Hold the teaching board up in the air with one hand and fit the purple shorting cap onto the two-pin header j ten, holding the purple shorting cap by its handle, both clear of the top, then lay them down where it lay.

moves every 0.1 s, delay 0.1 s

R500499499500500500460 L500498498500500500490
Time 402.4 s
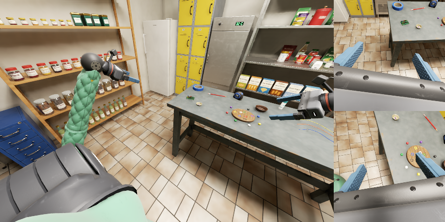C536 R619572353459564565566471570110e661623227 L448559418560552561565514425110e367636337

R498501503500500500460 L505501501
R494504509500500500460 L513505506499499501500
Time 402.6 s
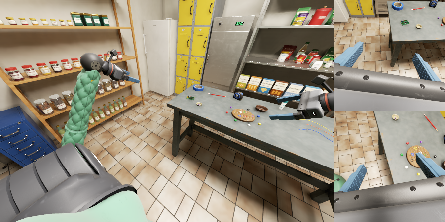C536 R619573354459564565566471570110e661623228 L449560418560552561565514425100e367636337

R489507518499499501500 L522510512498498501500
R485510526499498501460 L529513517497497501500
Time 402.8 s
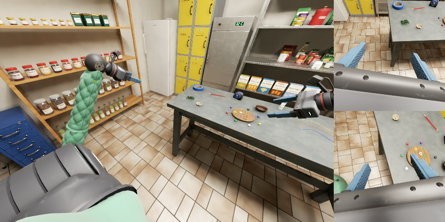C536 R617574356459564565566471570078e661623229 L452561420559553561565513425100e367635338

R482511531499498501475 L535515520496497502500
R480511534498498501500 L540516523495496502500
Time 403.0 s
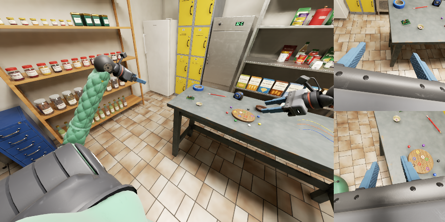C536 R614576362458565563565473571045e658624234 L459565424557555561567512426100e366633340

R478511536498498502500 L543516524495495502500
R477511538498498502500 L544516525495495502500
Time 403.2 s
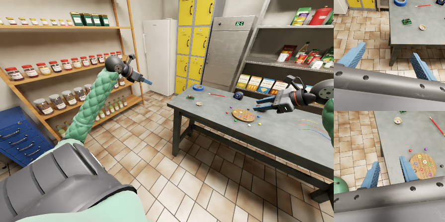C536 R610579370456566561564475573045e656624241 L467569429554559560569510428100e366628344

R478510537498498501500 L543515524494495503500e510469534
R479508536498498501500 L542513523494495503500e514468536
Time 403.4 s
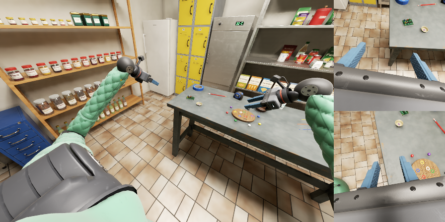C536 R605582378454566559563477574045e652624248 L477573435551562560571509430100e366621350

R479508535498498502500 L541512522494495502500e515467535
R481507532499498502500 L537512521495495502500e523480532
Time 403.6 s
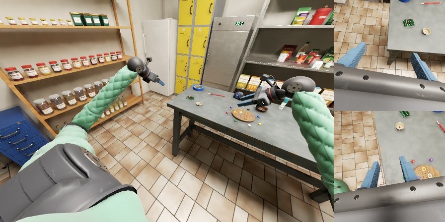C536 R600584386452567557562479576045e649623255 L486576440547566558574507433100e369614358

R481506530499498501500 L536511520495495502500e536496531
R481507531498498501500 L538512521494495502500e548508531
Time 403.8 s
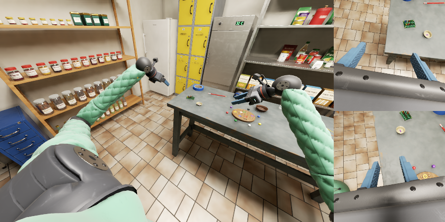C536 R596586393450567556561481577045e645623261 L493579444543569557576506435100e373608364

R479508535497498502500 L541513523493495502500e557512531
R478509536498497502500 L543514524493495503500e559511529
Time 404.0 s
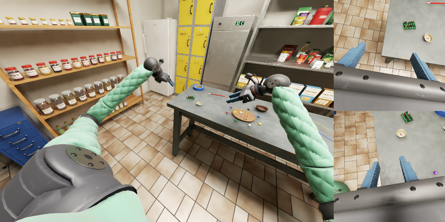C536 R591589402448567553559484579045e639621270 L503583451539574555579503439100e387610373

R477509537498497502500 L544514524493494503500e557504528
R477510537498497502500 L545515523493494503500
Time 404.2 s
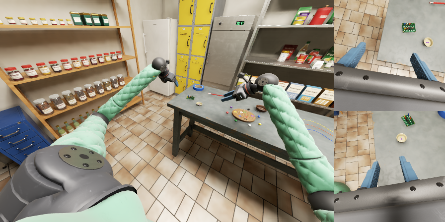C536 R586591411446568550557486581045e634619277 L513587456535578552582502442100e399611379

R478510536498497502500 L543515523493494503500
R478512537497497502500 L543517523493493503500
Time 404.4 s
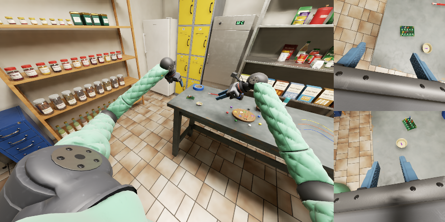C536 R582593416444568548556488582045e632618280 L519590460532581550583501445100e404611381

R478514537497498502500 L543518524493493504500
R479514535497498502500 L541520522493493504500
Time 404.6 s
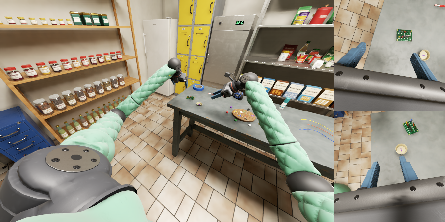C536 R576597427441568544554492584045e623614289 L531595466526585546587501450100e422611386

R479516534497497502500 L541522521492493503500
R479520534498497502500 L539526521492493503500
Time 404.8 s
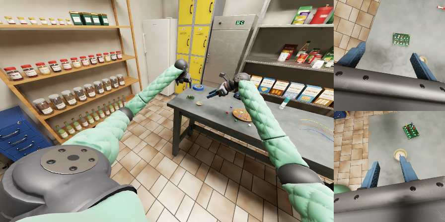C536 R573600433440568542552495585045e620613292 L537599470522588543589501453100e428611388

R481523531498497502500 L536528520493494503500e555501505
R484527526498498502500 L531530516494495503500e546500503
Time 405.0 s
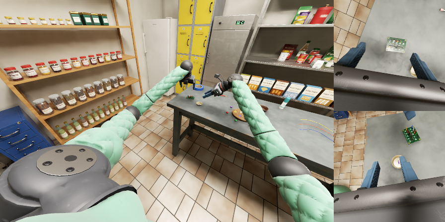C536 R567606442437568538550498587045e610609301 L547607476517591537591500459100e444610390

R488527519498499501500 L524530512495495502500e530492504
R492525512 L515527508e517494503
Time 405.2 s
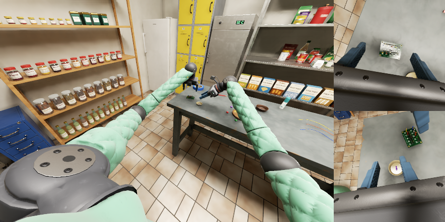C536 R565611445436567536549500587045e607608302 L552612478515593534592500461100e448610390

R495520506500500500500 L508521504499499500500
R499516502 L504518500500500500500
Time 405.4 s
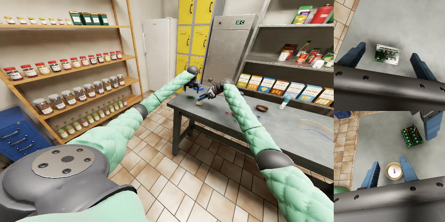C536 R564616448436568535548500587045e604608304 L554618479513593533593500463100e451608391

R500510500 L502511499
R500505499 L500505499
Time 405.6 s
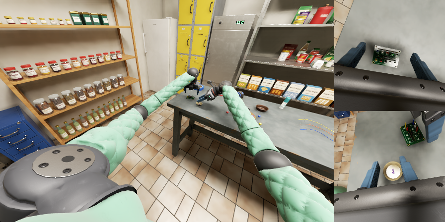C536 R564620448436568536549500587045e602609304 L555622480513593533593500463100e451610390

hold
L500498499
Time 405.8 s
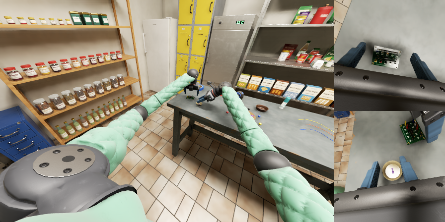C536 R563621449436568536549500587045e602610304 L555623480513593533593500463100e451610390

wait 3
R500497498 L500497498
R501496497 L500496497
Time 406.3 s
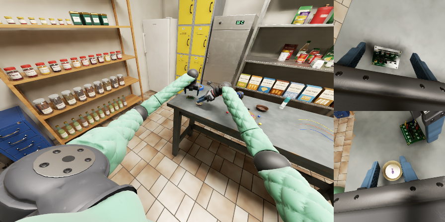C536 R563621449436568536549500587045e602610304 L555623480513593533593500463100e451610390

R501496497 L500496498
hold
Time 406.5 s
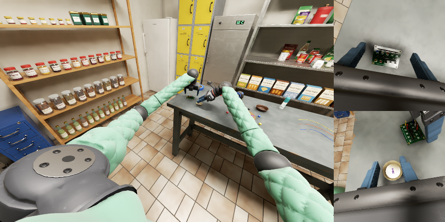C536 R564620448436568536549500587045e602610304 L555622480513593533593500463100e451610390

hold
R500498498500500500464 L500498498500500500486
R500499498 L500499499
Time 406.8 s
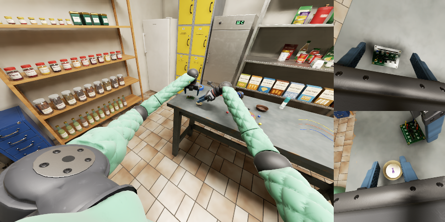C536 R564620448436568536549500587045e602610304 L555622480513593533593500463100e451610390

R500501499 L500501499
R499503499 L500503499
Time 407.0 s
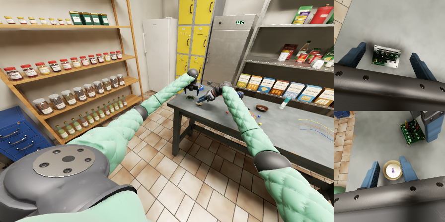C536 R564620448436568536549500587044e602610304 L555622480513593533593500463087e451610390

R499504499 L500504500
R500504499501501500500 L500504500
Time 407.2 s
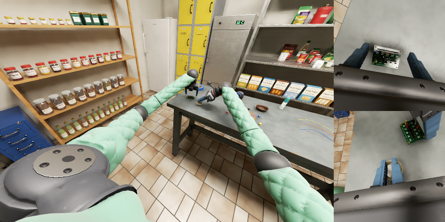C536 R563622448436568536549500587008e602611304 L555624480513593533593500463086e451611390

R500503499 L500503499
R500503499 L500503499
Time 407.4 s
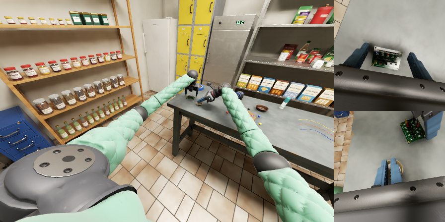C536 R563623448436568536549500587008e602611304 L555625480513593533593500463086e451611390

R500502499 L500503499
R500503499 L500504498
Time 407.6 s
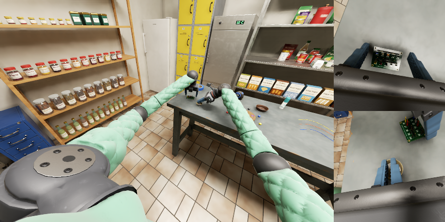C536 R563624448436567537549500587008e602612304 L555626480513593533593500463086e451611390

R500503499 L500504498
R500503498e496494505 L500503499
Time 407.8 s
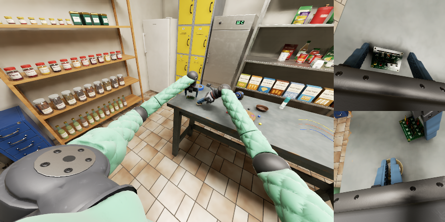C536 R563625449436567537549500587008e601612304 L555627480513593533593500463086e451612389

R500502498 L500502499
R501500498
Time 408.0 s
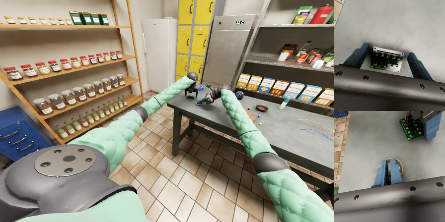C536 R563626449436567537549500587008e602612303 L555628480513593533593500463086e451612389

R500500499 L500499498
R500500499
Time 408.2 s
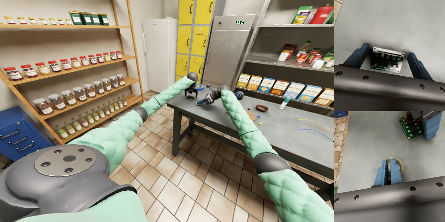C536 R563627449436567537549500587008e602612303 L555629480513593533593500463086e450612389

R500500498 L500499499
R500500498
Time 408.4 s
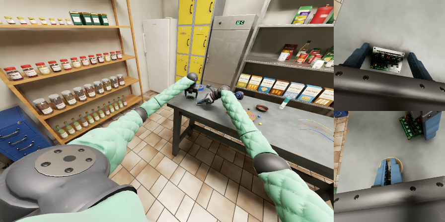C536 R563627449436567537549500587008e602612303 L555629480513593533593500463086e450612389

R500498498 L500498498
hold
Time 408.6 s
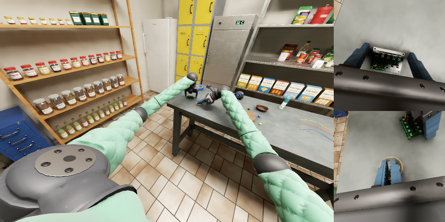C536 R564627449436567537549500587008e602612303 L555629480513593533593500463086e450612389

hold
hold
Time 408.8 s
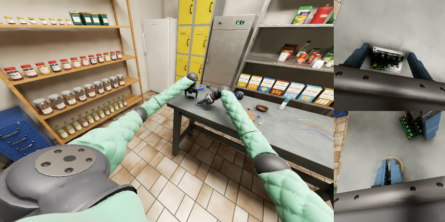C536 R563627448436567537549500587008e602612303 L555629480513593533593500463086e450613389

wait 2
R500499499 L500498499500500500460
R500499500500500500492 L501498500500500500460
L501498500500500500460
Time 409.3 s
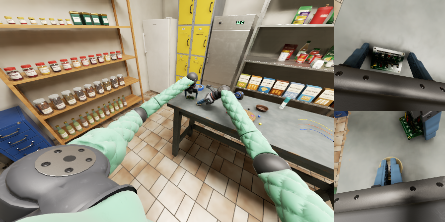C536 R564627449436567537549500587008e602612303 L555629480513593533593500463086e450613389

L500499499500500500460
L500499498500500500490
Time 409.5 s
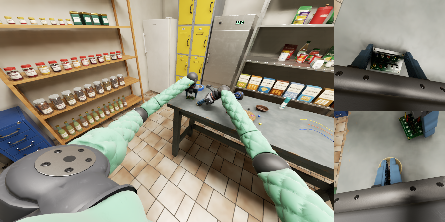C536 R563627449436567536549500587004e602612304 L555629480513593533593500463069e451612389

L500498499500500500490
R501497498 L500498499500500500490
R501495498
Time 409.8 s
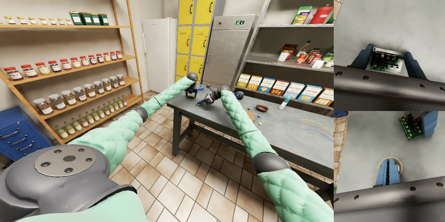C536 R563627449436567537549500587003e602612304 L555629480513593533593500463069e451612389

R503495497
R504497496
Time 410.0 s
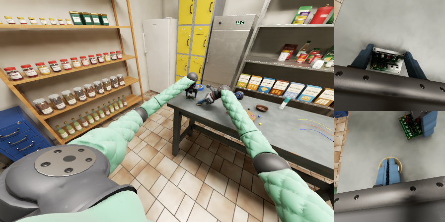C536 R564627449436568536549500587003e602612303 L555629480513593533593500463069e451612389

R503500497
R501501498500500500510
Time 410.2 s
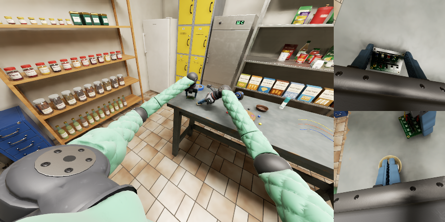C536 R565627448436568537549500587003e603612303 L555629480513593533593500463069e451612389

R500500498500500500506
hold
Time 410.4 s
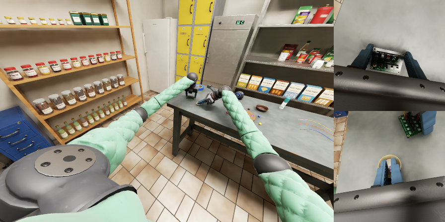C536 R565627448436568536549500587013e602612303 L555629480513593533593500463069e451612389

hold
R500499499500500499500
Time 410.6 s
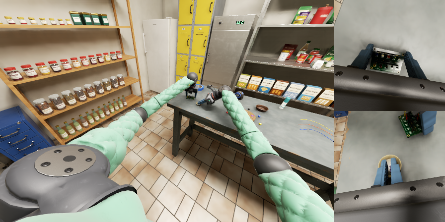C536 R565627448436568536549500587009e603613303 L555629480513593533593500463069e451612389

R500500499497500495500
R500500499495500491500
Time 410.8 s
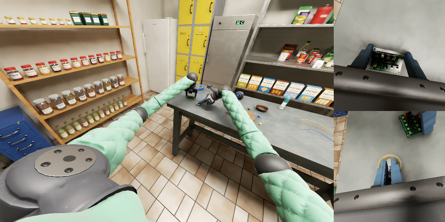C536 R565627448437568536549500587009e603612303 L555629480513593533593500463069e451612389

R499500499494500489500
R499500499495500490500
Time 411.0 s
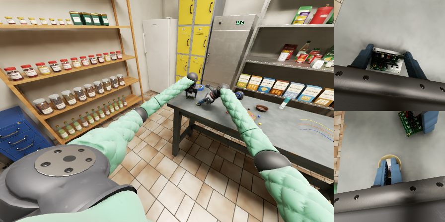C536 R565627448442574533549500587009e602609305 L555629480513593533593500463069e451612389

R500500499497500494500
hold
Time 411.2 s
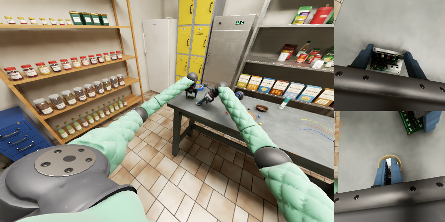C536 R565628448447579530549499587009e602606306 L555629480513593533593500463069e451612389

hold
R500499498500500500492
hold
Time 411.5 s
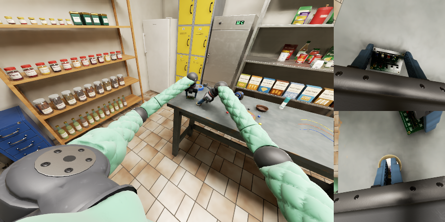C536 R565628448447580530549500587009e602605307 L555629480513593533593500463069e451612389

hold
hold
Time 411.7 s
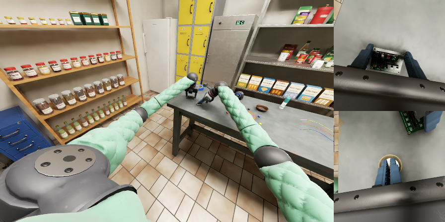C536 R565628448448580530549500587003e602605307 L555629480513593533593500463069e451612389

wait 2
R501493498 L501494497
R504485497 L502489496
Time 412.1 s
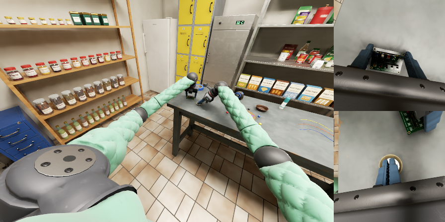C536 R565628448448580530549500587003e602605307 L555629480513593533593500463069e451612389

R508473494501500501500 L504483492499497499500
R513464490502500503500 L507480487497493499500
